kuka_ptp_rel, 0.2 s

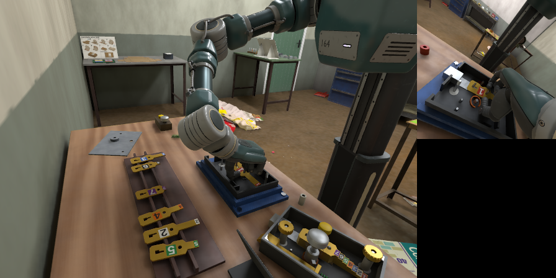R joints 73 -1 -112 74 119 -93 -121, 317 76 20, -17 -13 -98, -94 -27 20, 13, tips 17 28 107, 17 66 108, 6 45 63, -10 43 56, -22 42 51. Torso joints 814. Base. Camera 508 532 361, -17 -88 -45, -98 17 4

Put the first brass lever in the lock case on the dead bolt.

GRIP(14.2)
SET_thumb({thumb_x -0.4, thumb_y -4.1, thumb_z 0.7})
SET_index({index_x -0.4, index_y 4.0, index_z 0.6})
